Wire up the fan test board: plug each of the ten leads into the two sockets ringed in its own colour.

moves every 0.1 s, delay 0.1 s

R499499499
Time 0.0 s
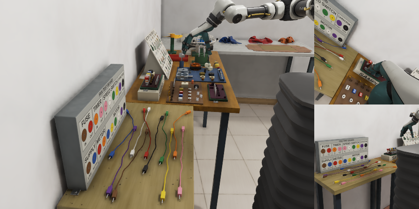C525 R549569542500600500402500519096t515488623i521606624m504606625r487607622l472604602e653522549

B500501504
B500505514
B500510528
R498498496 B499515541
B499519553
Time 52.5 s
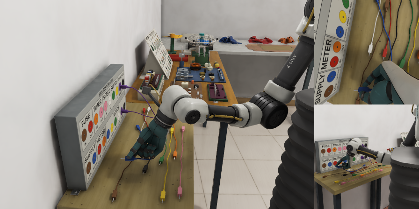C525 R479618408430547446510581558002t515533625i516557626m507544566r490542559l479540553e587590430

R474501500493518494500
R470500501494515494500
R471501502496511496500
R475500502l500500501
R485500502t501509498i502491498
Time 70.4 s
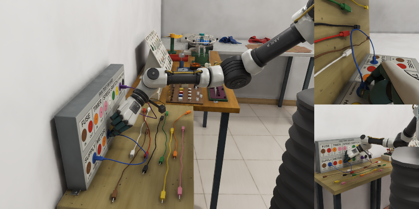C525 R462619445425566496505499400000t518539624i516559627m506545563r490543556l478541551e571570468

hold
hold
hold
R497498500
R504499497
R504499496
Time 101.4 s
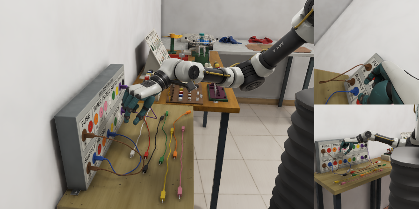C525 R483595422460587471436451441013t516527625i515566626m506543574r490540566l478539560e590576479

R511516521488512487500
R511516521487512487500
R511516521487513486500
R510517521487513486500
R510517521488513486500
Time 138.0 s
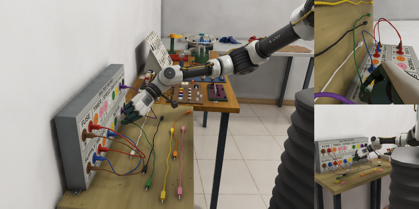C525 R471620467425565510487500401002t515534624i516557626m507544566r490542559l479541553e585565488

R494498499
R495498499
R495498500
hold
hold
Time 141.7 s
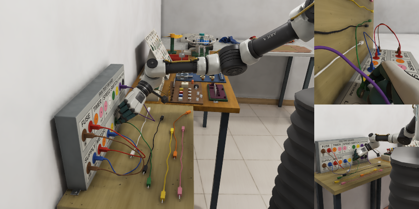C525 R465619468424565496506500400002t519535623i516560626m507545562r490543556l478542550e574563481

R505495500500501499500t499494500i499507499m500500502r500499502l500499501
R509490501499502499500t497493501i499505500m500499507r500496504l500499503
R515484498498505497500t497495501m500499505r500499505l501498506
R521481489495507494500m499499506r500499503l501499504
R523482479492510491500t499500500m499501504r500501504
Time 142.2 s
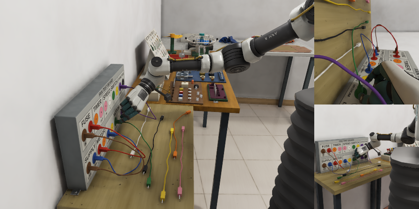C525 R470615467427568498500497400012t516528624i515566626m507544568r490541561l478540555e580561488

R522486473490512489500r500500504l500500502
R520490472489513488500m500500502
R518493473488514487500m500500502r500500502
R518495475488514487500r500500502l501500502
R519496476487514487500m500500502
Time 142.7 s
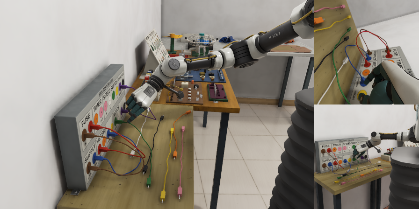C525 R479612456441581498478482404012t515528624i515566626m506544572r490541565l478540558e588560494

R521497477487513487500r500499501
R521498477487513487500
R521500476487513486500m500499501l500499501
R521502475487513487500
R520504476487513487500
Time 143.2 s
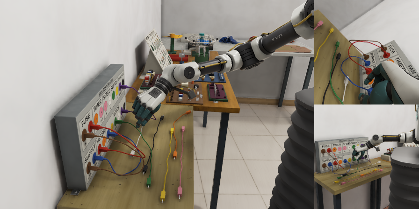C525 R489612445458590491453470417011t515528624i515566626m506543574r490540566l479539560e594563495

R520504475487513487500
R518505476487513487500
R518506475487514488500
R516507475487514488500
R516508475487514488500
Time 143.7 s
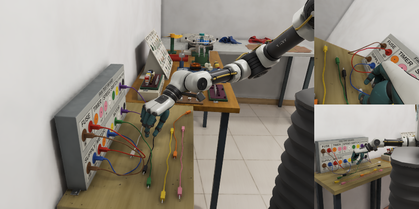C525 R498616433473594479431466437011t515528624i515566626m506543574r490540566l479539560e601572489

R514509476488514488500
R514510476488514488500
R512509476488514488500
R509508476488514488500
R505506478488514488500
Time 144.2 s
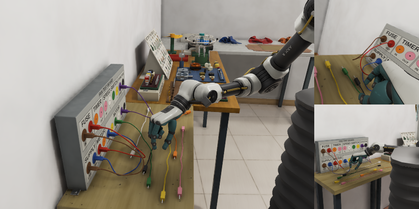C525 R504620421485592464413471461011t515528624i515566626m506543574r490540566l479539560e607583477

R502504480488514488500
R497502483488514488500
R493500486488515488500
R488498489489515488500
R486499491489514487500
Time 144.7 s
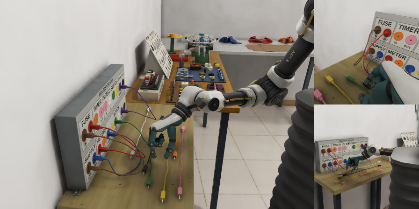C525 R503622414492586449402484488011t515528624i515566626m506543574r490540566l479539560e607589466

R485501490488514488500
R487506489488513488500
R492506490491511491500
R496503494
hold
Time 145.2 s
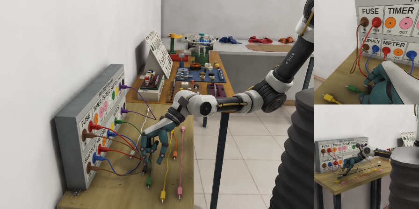C525 R497623409495578437400500508011t515528624i515566626m506543574r490540566l479539560e603591459

R501499500500500500500
hold
hold
hold
R496505482
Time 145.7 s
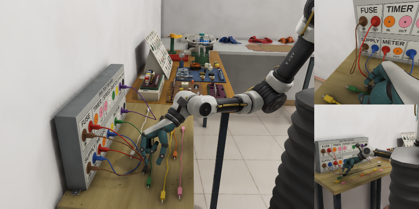C525 R497623409495577437400500508011t515528624i515566626m506543574r490540566l479539560e603591459

R493512467
R493517465
R496516479
R498514492
R500511498
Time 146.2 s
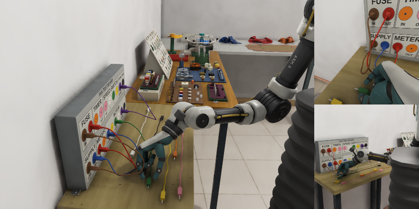C525 R495630399495578437400500508011t515528624i515566626m506543574r490540566l479539560e600593445

R501506500
R501502500
hold
hold
R501499499t500504500i501493500
R501498500
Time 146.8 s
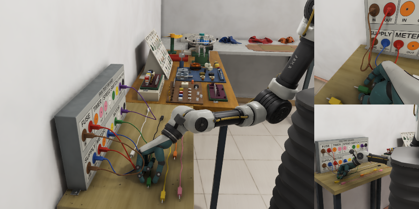C525 R495632399495578437400500508011t515528624i515566626m506543574r490540566l479539560e600593445

R501499500t500504500i501493499
Rt500504500i501493499
Rt499504500i500495500
Rt500501500i500499500
Rt500507498i501493498m500500499r500500499l500501499
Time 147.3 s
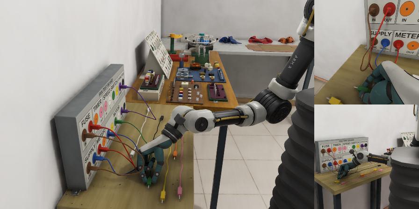C525 R495632399495578437400500508002t515533625i516557626m506543574r490540566l479539560e600593445

Rt500512497i502488496m500500497r500500497l501500497
Rt500510498i501490497l501500497
R501495499500502500500t501511497i502489496m500500497r500500497l501500497
R503489499499504499500t501513496i502487496m500500497r500500497l501500497
R508481499498509499500t501511496i502488496m500500497r500500497
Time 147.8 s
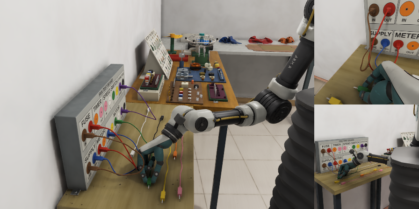C525 R495632399494578437400500509001t515534625i516556626m506543571r490540562l479539556e601594445

R516476501497513498500t500508498i501492498m500500497r500500497l500500498
R523477506496517498500t500507499m500500497r500501498l500501499
R526480513495519497500t500507498
R524482519495520497500t501509498i502490497m500501498l500501499
R520482523496521497500t501511497i502489496m500501498r500501499
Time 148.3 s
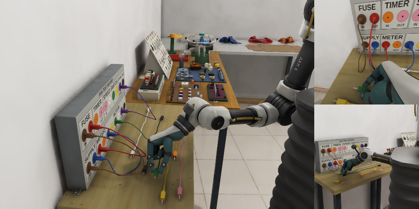C525 R503623402482574436406505533001t515534625i516556626m506544566r490540559l479540554e614596445

R513482527498521497500t501512497i502488496m500501498r500501498l500501499
R508481530499521497500t502513496i502487495m500501498l500501499
R502480532499521497500t502514495r499501498l500501499
R498480533499521497500m500500499l500501499
R493480534499521498500m500500499r500501499
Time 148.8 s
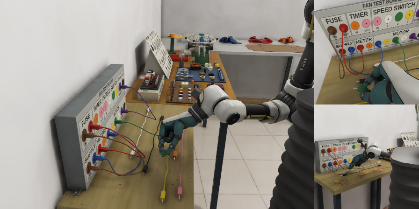C525 R507614416464573442422510562001t515534625i516556626m506545564r490542557l478542552e619595451

R489480535500521498500i502486495r500501499l500500499
R485480535500521498500
R483480534499522498500t501512497i502487496
R481481534499522499500t501513496i502486495
R480481534500521499500t501510497i502490496
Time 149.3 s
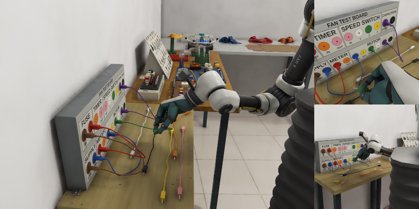C525 R500605434449574456448514585002t514534625i516556626m506545563r490543556l478542551e610592458

R480482534500521499500t501507498i501493497m500499501r500500501l501500501
R479482534500521498500i501493498m500499502r500500502l501499502
R478482533500521498500t501508498i501492498m500499502r500499502
R477481534500521498500m500500502r500499502l500499502
R475482534500522499500t501507498m500500502
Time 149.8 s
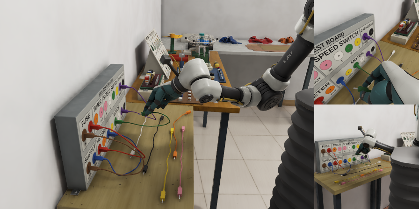C525 R490598451439575475480515597001t514534625i516556626m507544565r490542558l479541553e594587461

R474483533499521499500
R472485528499519499500
R472488523499516498500
R474493515499513498500
R478496507500509499500t501509498i501491497
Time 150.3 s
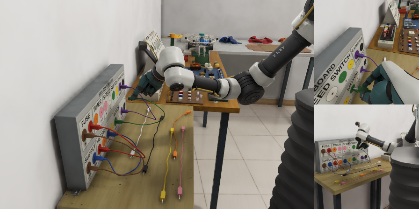C525 R477591466436576493510517598002t514533625i516556626m507544567r490542559l478540554e577580457

R485498502500505500500t501508498i501492497
R493498500
Ri501493498
hold
hold
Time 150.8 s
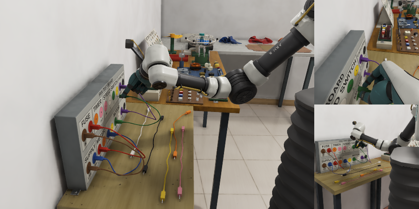C525 R472591468436577497517518597002t514534625i516556626m507544567r490542559l478540554e573579454

hold
hold
R502498499
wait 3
R498498501500503499500
R495498502500504498500
R493497502500504498500
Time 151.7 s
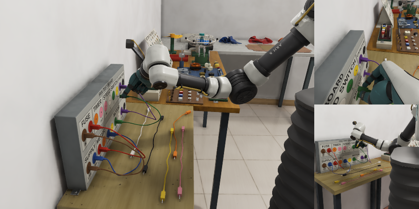C525 R471591468436577498519518597002t514534625i516556626m507544567r490542559l478540554e572578452

R494497501
R495497500
R495498500
hold
hold
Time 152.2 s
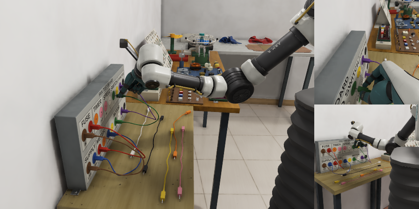C525 R468591469438578500521517596001t514534625i516557626m507544567r490542559l478540554e569576450

Rt502508498i502491497
Rt502509497i502489496m500500499l501500499
Rt502511497i502488496m500500498r500501498l500501499
Rt503518495i503482493r500501499
R500498499t504527489i505473487
